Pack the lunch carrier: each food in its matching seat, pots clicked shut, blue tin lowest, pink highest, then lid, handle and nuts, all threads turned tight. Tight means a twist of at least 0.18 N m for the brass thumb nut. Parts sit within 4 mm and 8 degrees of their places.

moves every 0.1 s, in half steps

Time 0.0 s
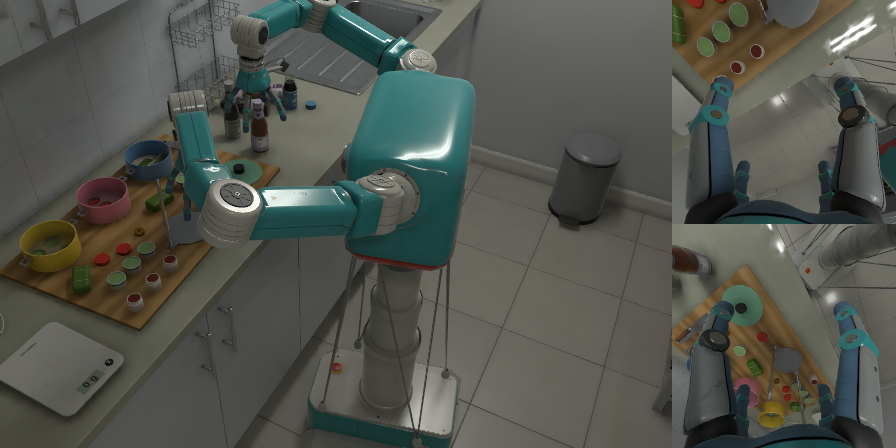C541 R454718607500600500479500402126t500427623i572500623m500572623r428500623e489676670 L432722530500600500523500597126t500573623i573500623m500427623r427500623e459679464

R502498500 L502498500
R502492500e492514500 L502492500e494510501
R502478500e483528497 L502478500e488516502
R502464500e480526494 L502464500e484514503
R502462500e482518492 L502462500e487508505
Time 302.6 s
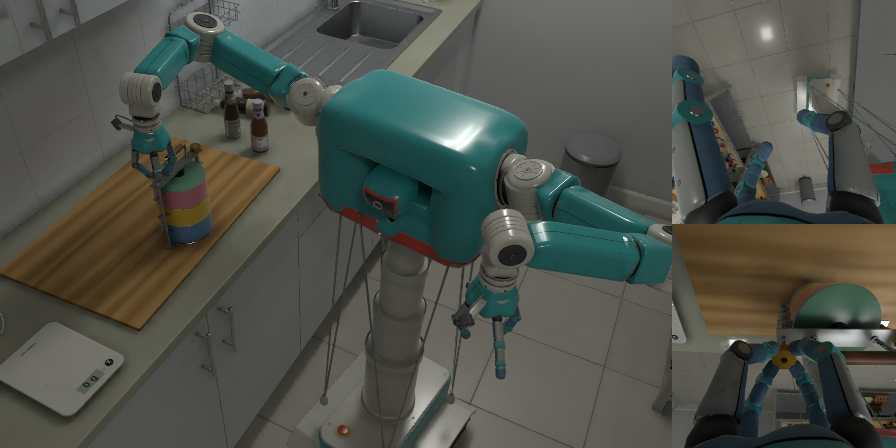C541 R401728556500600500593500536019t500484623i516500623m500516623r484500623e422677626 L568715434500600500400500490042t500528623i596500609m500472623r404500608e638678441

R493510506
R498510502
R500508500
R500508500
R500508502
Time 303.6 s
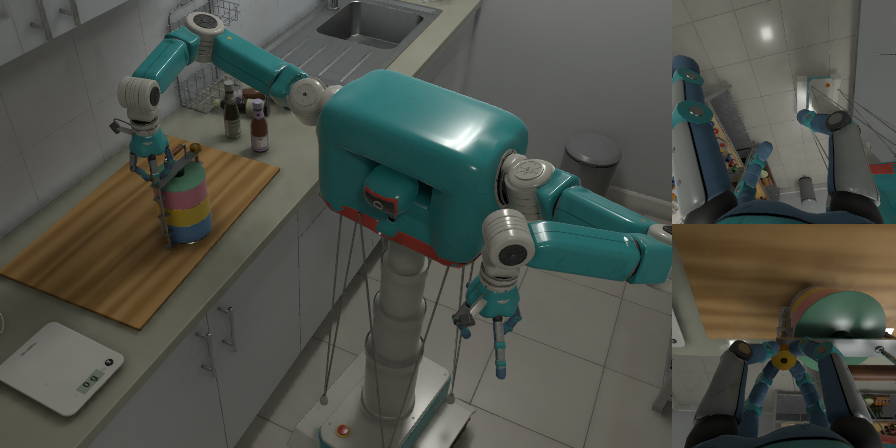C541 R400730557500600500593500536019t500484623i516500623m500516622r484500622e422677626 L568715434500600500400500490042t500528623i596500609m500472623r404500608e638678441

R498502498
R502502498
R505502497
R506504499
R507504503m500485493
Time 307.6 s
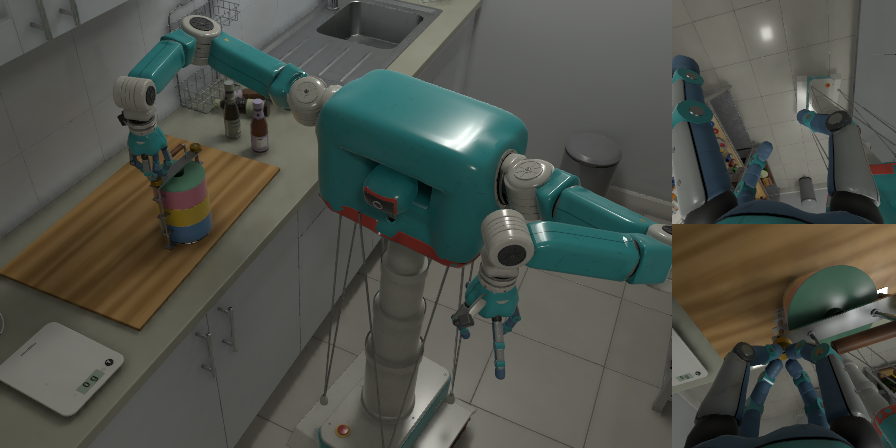C541 R400728557502600505600497500010t500488622i511500621m500512621r489500621e420678623 L567715433500600500400500490042t500528623i596500609m500472623r404500608e638678441

R500496500505500497500t500497501i504500502m500504502r497500502
R500496500508500498500i503500502m500503502
R500496500508500498500t500497502
R502496500505500497500t500499501
R502496502505500497500
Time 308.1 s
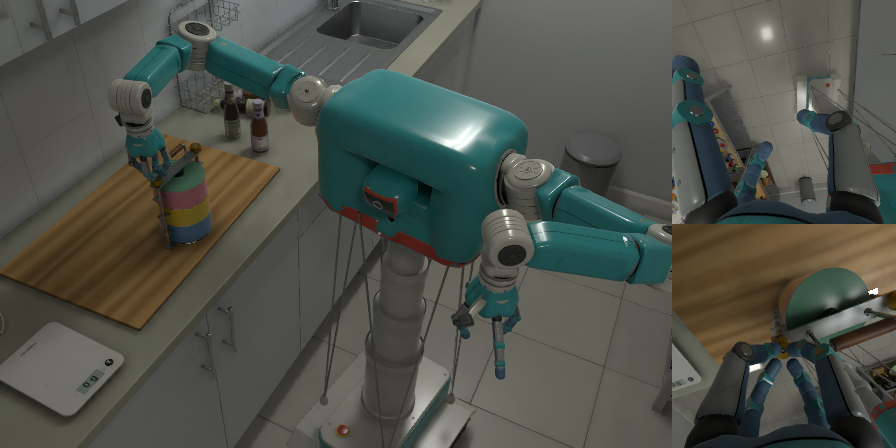C541 R400728556505599512600495500014t500486623i513500623m500514623r487500623e418680620 L567715434500600500400500490042t500528623i596500609m500472623r404500608e638678441

R500498502506500499500
R500500500506500499500
R500500500504494497500
R500498502500460492500
R502498502495424487500
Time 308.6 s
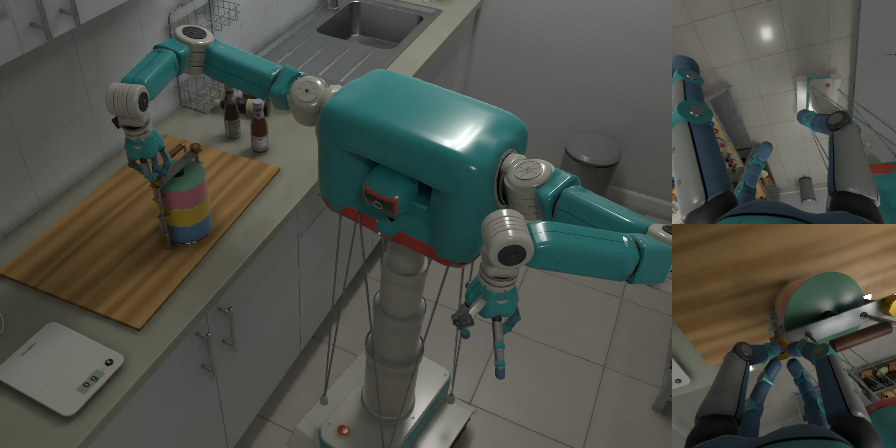C541 R400728556507599516600492505014t500486623i513500623m500514623r487500623e417681618 L567715433500600500400500490042t500528623i596500609m500472623r404500608e638678441

R502498500493406485500
R500498502495402485500
R500498502495402485500
R500500502495410485500
R502510502496442489500
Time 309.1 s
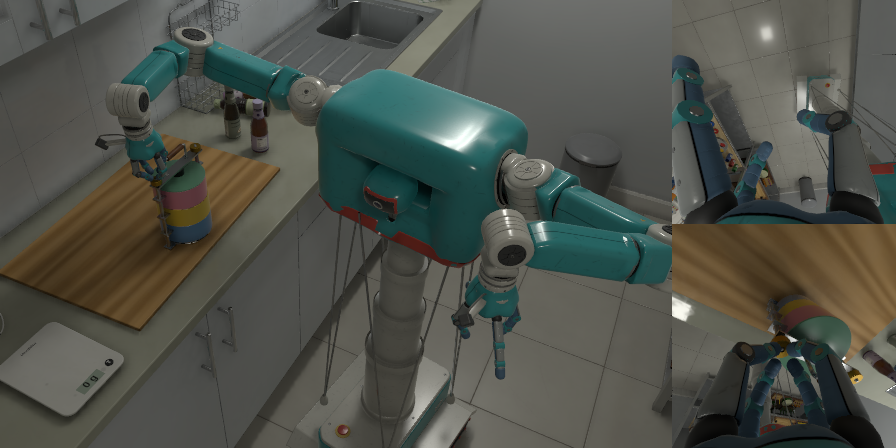C541 R400728556507598516559483579014t500486623i513500623m500514623r487500623e417682617 L567715434500600500400500490042t500528623i596500609m500472623r404500608e638678441

R502520502497486496500
R500516500502546508500
R501512504507594515500
R501512506510616518500t500496502
R501510506510620518500t500495503
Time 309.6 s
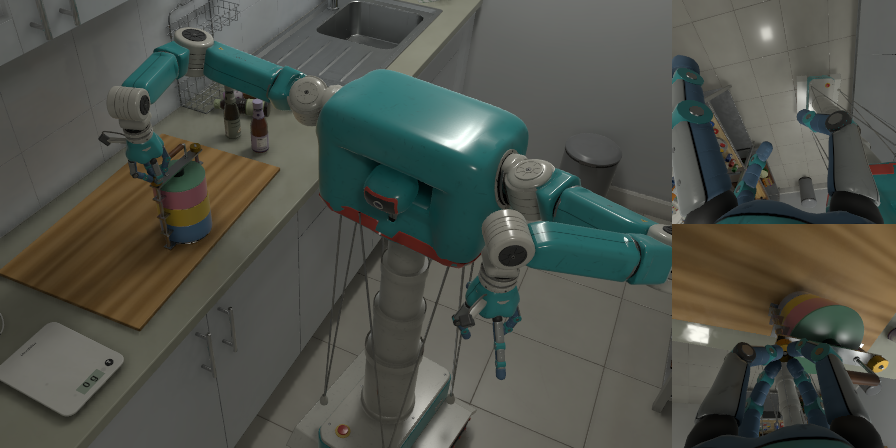C541 R400730556506599515585487551011t500489621i514500623m500514623r487500623e417683618 L568716433500600500400500490042t500528623i596500609m500472623r404500608e638678441

R502510508510622518500e502492502
R502510508510624518500t500494504
R503510505510624518500t500494504r499500501
R501508506508624519500
R502508508508622519500
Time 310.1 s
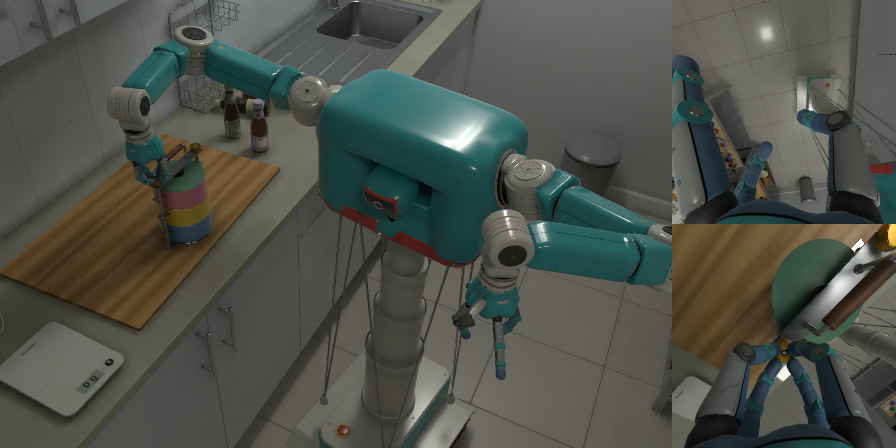C541 R400730556506599515584503446014t500486623i514500623m500514623r487500622e417681618 L568716433500600500400500490042t500528623i596500609m500472623r404500608e638678441

R502508508510622518500r498500502
R501508506510624518500
R501508506510624518500t500502498i501500500
R501508506508622519500
R501510506508622519500
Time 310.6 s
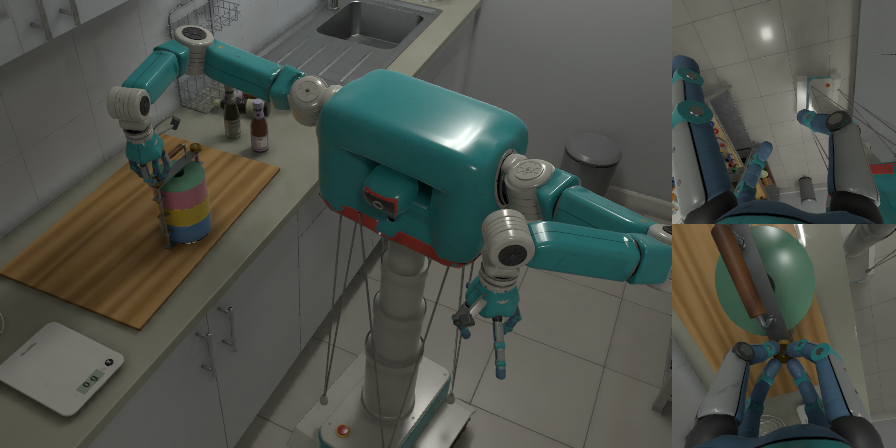C541 R400730556506599516488516402016t500485623i513500622m500514623r485500624e417681618 L568715434500600500400500490042t500528623i596500609m500472623r404500608e638678441

R501510504508622519500t500501500
R501510504510622518500
R501510504510622518500i502500502r501500499e502492502
R499510504508616519500i503500503e502492500
R499510506506574511500
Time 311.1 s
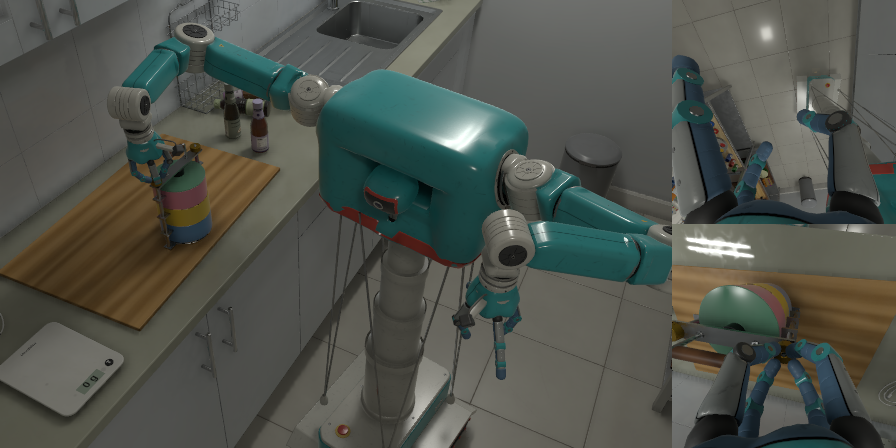C541 R400730556506599515406511467016t500486623i512500621m500516624r486500624e417680618 L568716433500600500400500490042t500528623i596500609m500472623r404500608e638678441

R497510507505530503500m500498500
Ri505500504
Rm500497499
Ri506500504
R500512508502510502500i507500504
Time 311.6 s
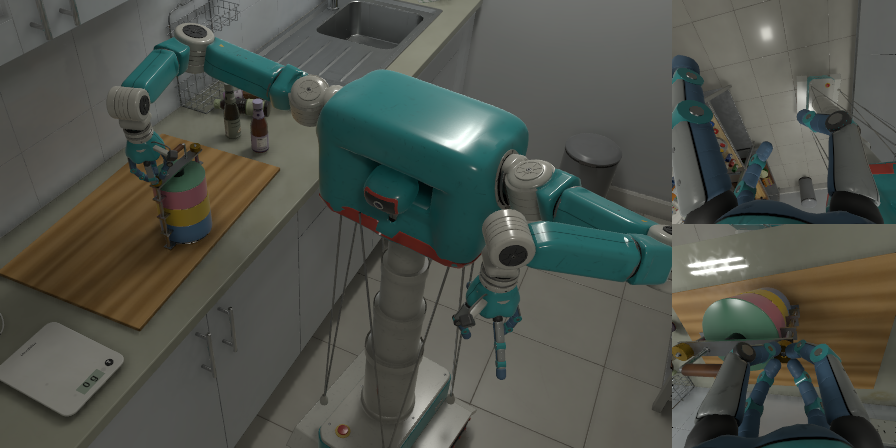C541 R400730556507599515403510478016t500486623i512500622m500515624r486500623e417680617 L568715433500600500400500490042t500528623i596500609m500472623r404500608e638678441

R500512508506552509500
R500512508509596514500i508500504m500497499
R500512508510616516500
R500512508510620518500i509500504m500497498
R500512508510622518500m500497498
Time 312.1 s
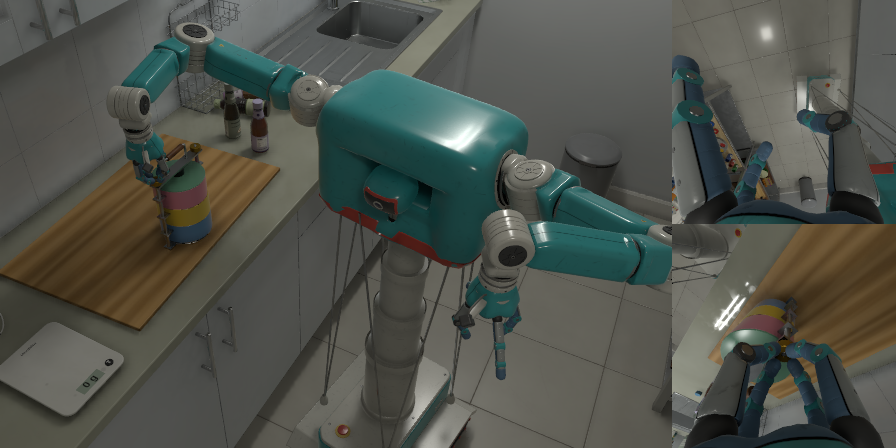C541 R400730556507599515410499544015t500486623i512500622m500514624r486500623e417680618 L568716433500600500400500490042t500528623i596500609m500472623r404500608e638678441

R502512508510624518500i509500505
R500512508510622518500m500501501
R502508508510616516500i509500505
R501498506508574509500
R501484504502522502500i505500502m500501500
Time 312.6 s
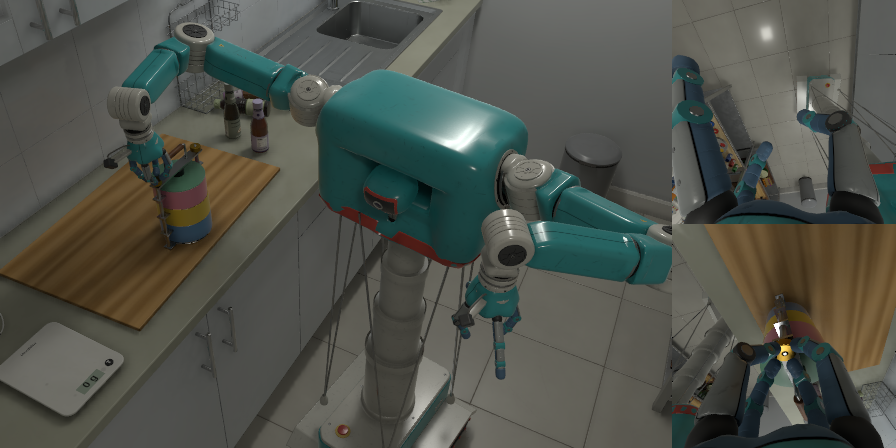C541 R400730556507599515494485599014t500486623i519500626m500513623r486500623e417680618 L568715434500600500400500490042t500528623i596500609m500472623r404500608e638678441

R501482504498458492500i498500499
R500490502495408485500i494500497
R500496500492386481500i494500497e500498500
R500498500492382481500
R502498502492380479500
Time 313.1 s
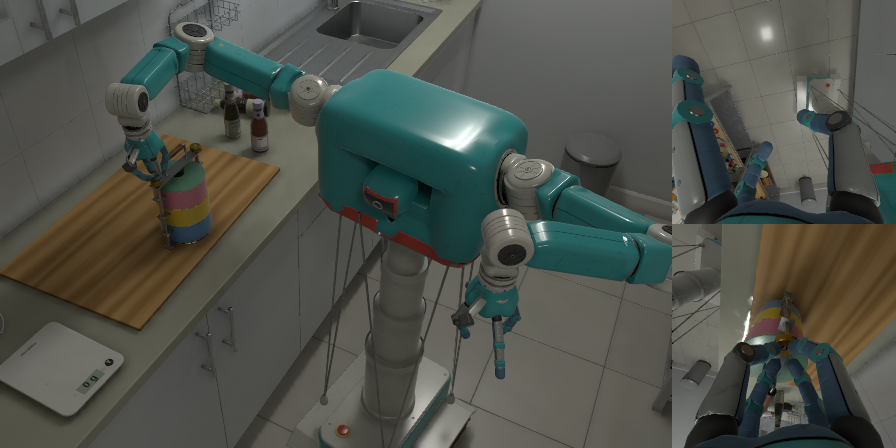C541 R400728556507598516437492577015t500486624i516500624m500514623r486500623e417679617 L567715434500600500400500490042t500528623i596500609m500472623r404500608e638678441

R502498502492378479500i499500499
R500496502492380479500i499500499
R500498502492382481500
R500498500492382481500
R500498502492380481500
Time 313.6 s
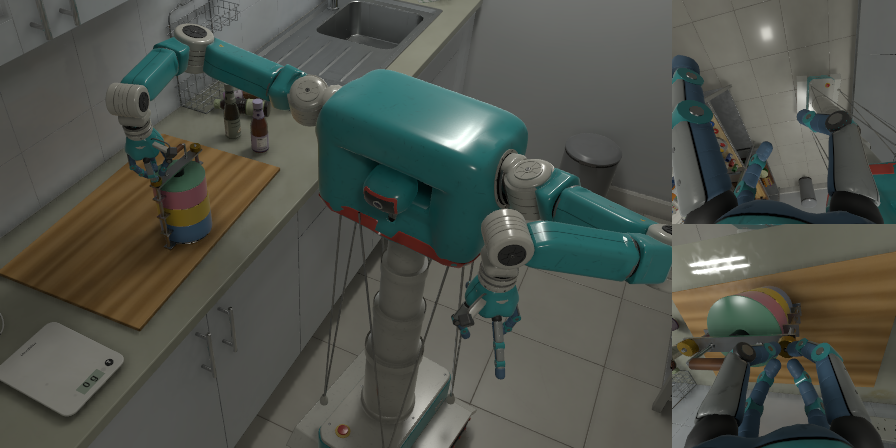C541 R400728557507598516406512468015t500486624i514500623m500514623r486500623e417680618 L567715434500600500400500490042t500528623i596500609m500472623r404500608e638678441

R500498502492380479500e500498498
R500498502494380479500
R500498500492380481500
R502498500492380481500
R502498502492380481500
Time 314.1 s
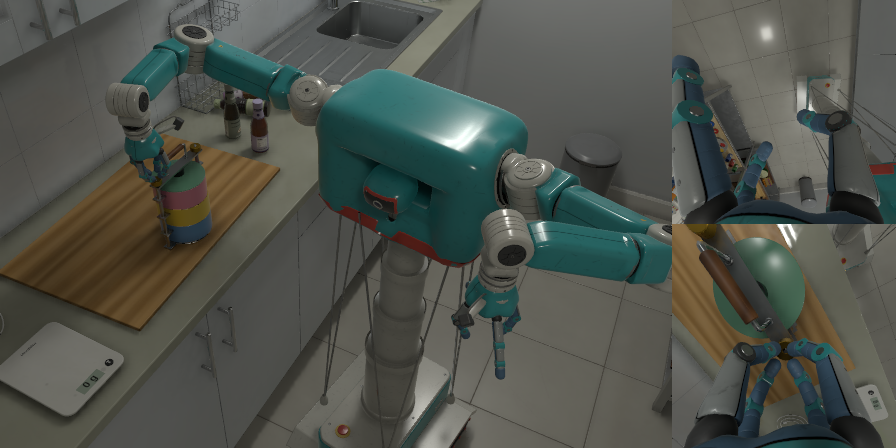C541 R400728556507598516490517402015t500486624i514500623m500514623r486500623e417681618 L567715434500600500400500490042t500528623i596500609m500472623r404500608e638678441

R502498502492382479500
R500496500494382479500
R500498500494380481500e500498498
R500498502492380481500
R500496502492380479500
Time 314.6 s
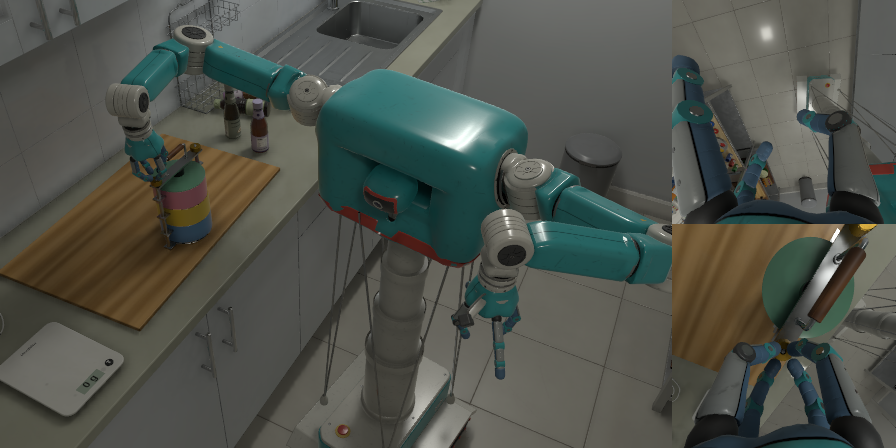C541 R400728556507598516579505438015t500486624i514500623m500514623r486500623e417681618 L567715433500600500400500490042t500528623i596500609m500472623r404500608e638678441

R502498502492380479500
R500498502492380479500
R500498502492382481500
R500498502492380481500
R502498502492378479500
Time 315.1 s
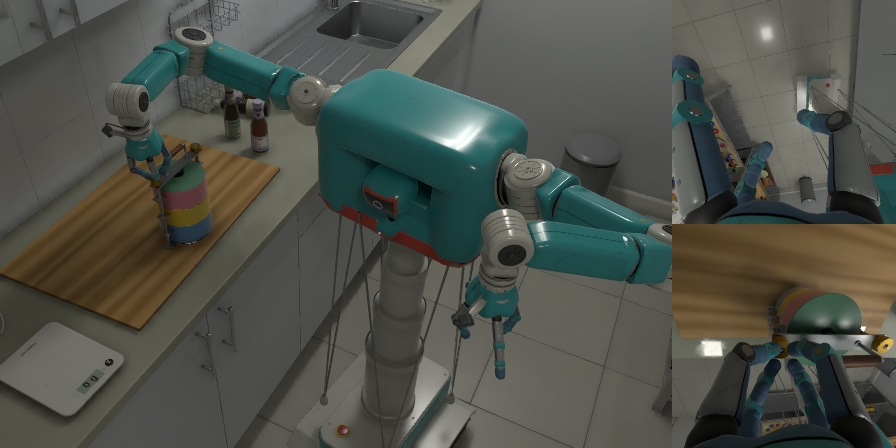C541 R400728557507598516584486552015t500486624i514500623m500514623r486500623e417682618 L568715434500600500400500490042t500528623i596500609m500472623r404500608e638678441

R502500500492388481500
R500512500496430489500
R500522502500482498500
R500516502504544507500
R501510504507594515500e502492502
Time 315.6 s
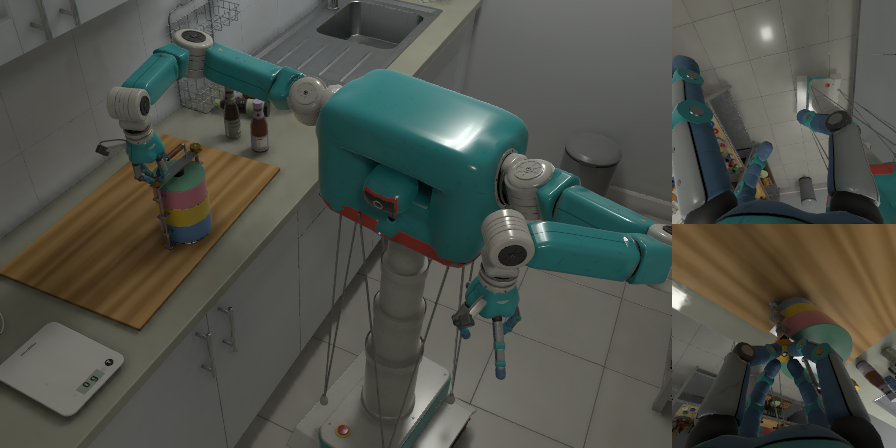C541 R400730556506599515549483585013t500488622i514500623m500514623r486500623e417683618 L568715433500600500400500490042t500528623i596500609m500472623r404500608e638678441

R501510506508618519500
R501508506508622519500t500497501
R501508506510622518500
R501508506510614516500t500497501
R501508506506574511500t500497502
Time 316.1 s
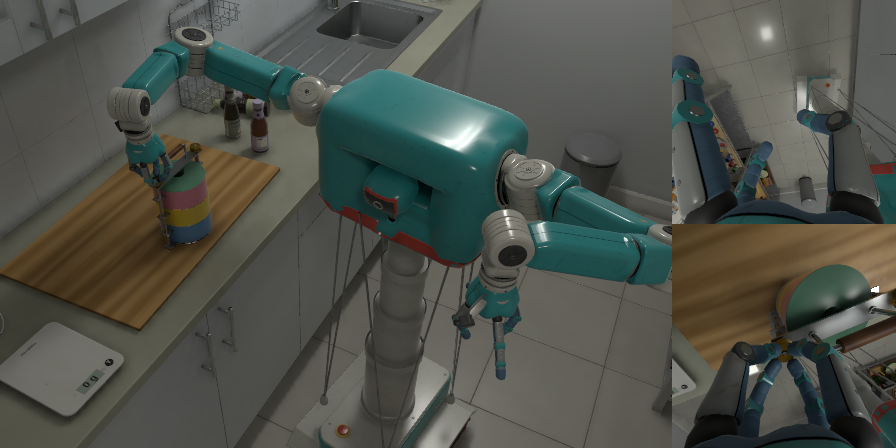C541 R400731556506599515599495490014t500486622i514500623m500514623r487500622e417682618 L568716433500600500400500490042t500528623i596500609m500472623r404500608e638678441

R500508508503530504500
hold
Rr498500502
R501508506504510501500
R501508506506552507500
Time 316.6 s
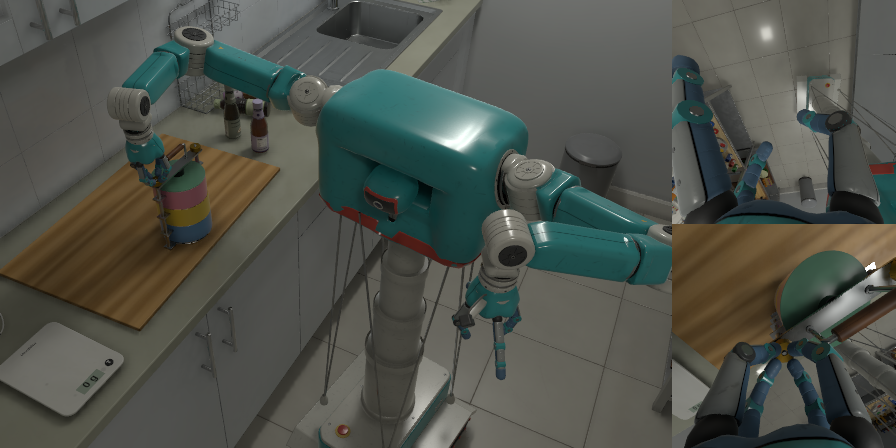C541 R400731556506599515597497477014t500487623i514500623m500514623r487500622e417682618 L568716433500600500400500490042t500528623i596500609m500472623r404500608e638678441

R502508508507596515500
R502508508508618517500r497500502
R502508508510622518500
R502508508510622518500
R502508508510622518500m500500501
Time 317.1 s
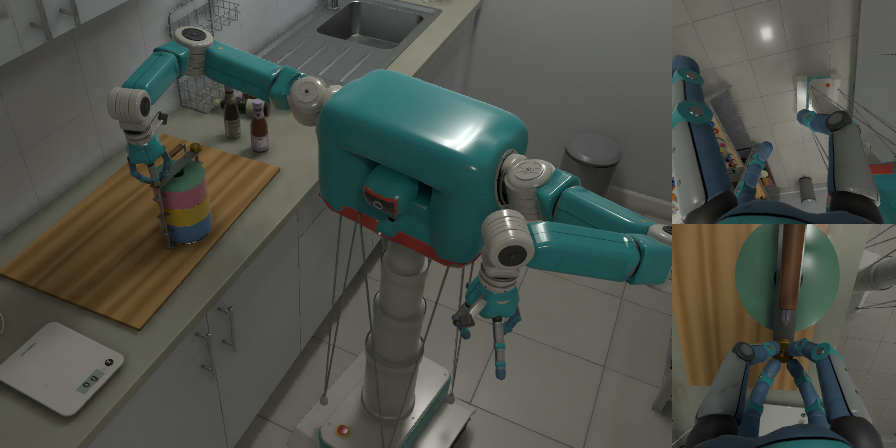C541 R400731556506599515532513406016t500484624i514500623m500514623r486500623e417682618 L568716433500600500400500490042t500528623i596500609m500472623r404500608e638678441

R502508508510622518500t500501499
R502508508510624518500t500502499e502492500
R502508508508624519500i500500501
R501508506508622519500
R501508506510624518500m500500501r501500500
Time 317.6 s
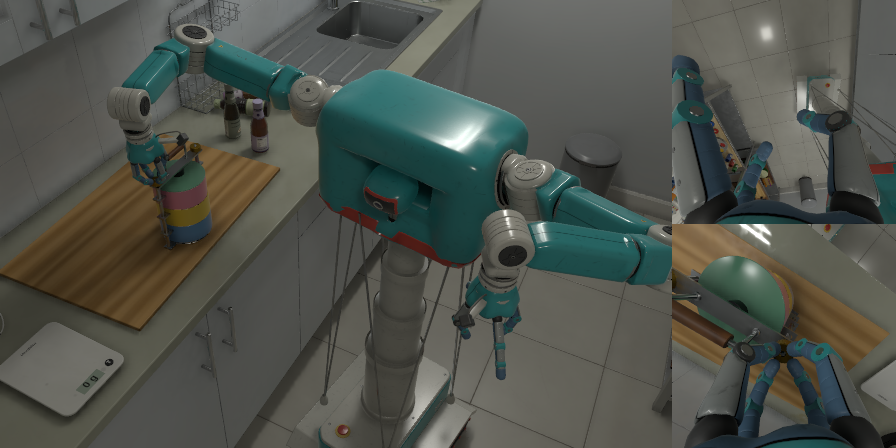C541 R400731556506599515429515431015t500486623i514500623m500514623r484500624e417680618 L568716433500600500400500490042t500528623i596500609m500472623r404500608e638678441

R501508506510622518500
R501508506510622518500
R502508508508622519500i501500501r501500499
R502508508508624519500i502500501r501500499
R504508507510624518500
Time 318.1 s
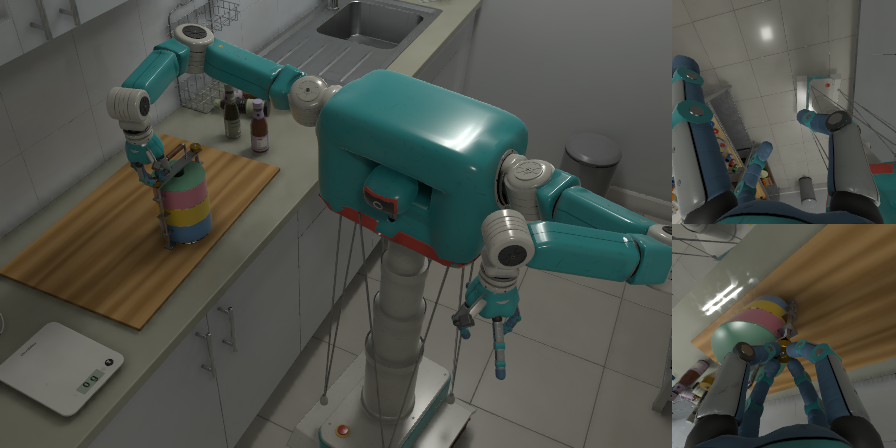C541 R400731556506599515406501534016t500486623i513500623m500515624r485500624e417680618 L568715433500600500400500490042t500528623i596500609m500472623r404500608e638678441

R503508505510624518500
R501506506510622518500i502500501m500499499
R503506505510622518500m500498499
R503504505510614518500
R501492506506572511500i501500501
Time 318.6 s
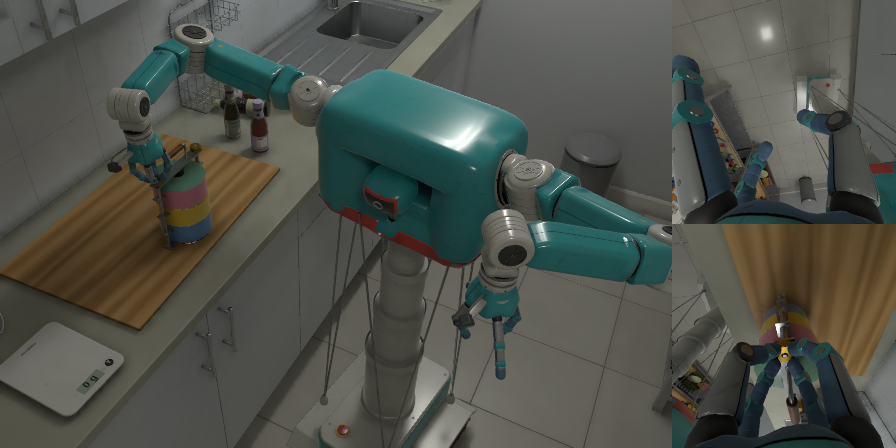C541 R400731556507599516488485598014t500487623i515500623m500514624r486500623e417680618 L568715433500600500400500490042t500528623i596500609m500472623r404500608e638678441

R501482506502520502500e502490500
R501482504496458493500e502490500
R500490500493410485500i499500500m500501500e500498498
R502496500492388481500e500502500
R500498502492380481500i499500499
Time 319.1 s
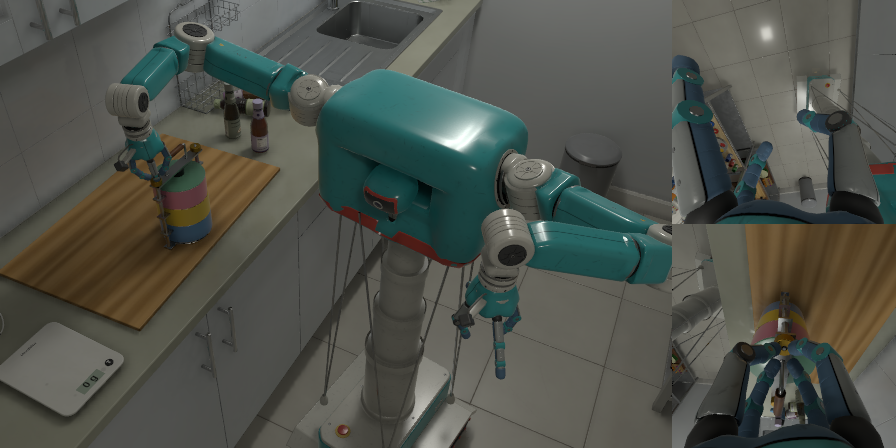C541 R400729556507598516446491584015t500486623i515500624m500514623r486500623e417679618 L568716434500600500400500490042t500528623i596500609m500472623r404500608e638678441

R500498502492380481500
R500496502492380481500
R500498502494380479500
R500498502494382479500
R502498500492380479500m500499500
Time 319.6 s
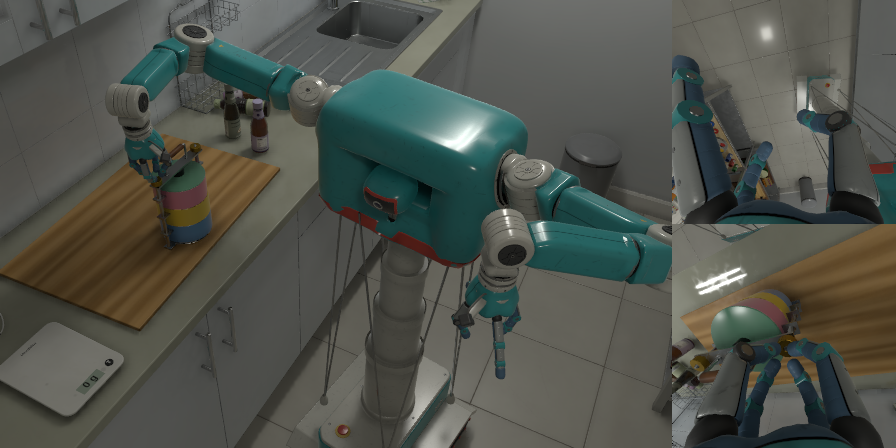C541 R400728557507598516401509489015t500486623i514500623m500515623r486500623e417680618 L567715434500600500400500490042t500528623i596500609m500472623r404500608e638678441

R502498500492380481500
R500498502492380481500
R500498502492380479500e500498500
R500498502494382479500
R500496500492380481500
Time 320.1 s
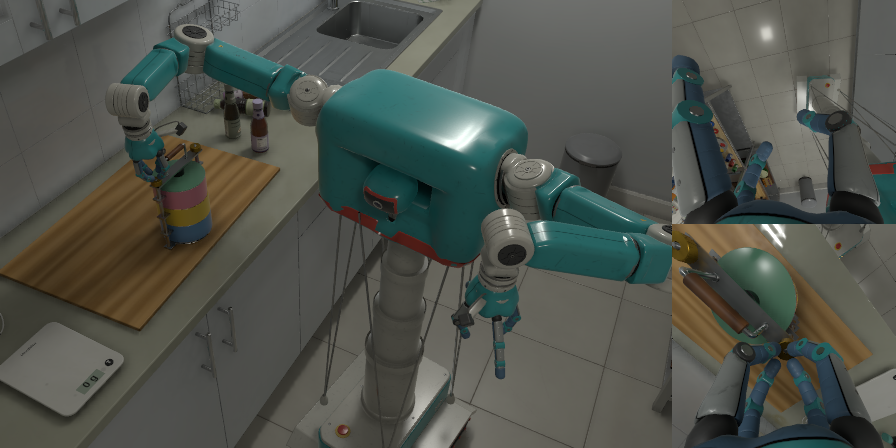C541 R400728557507598516468518407014t500486623i514500623m500514623r486500623e417681618 L567715434500600500400500490042t500528623i596500609m500472623r404500608e638678441

R502498500492380481500
R502498502492380479500
R500498502492380479500
R500498502492380481500
R500498500492380481500
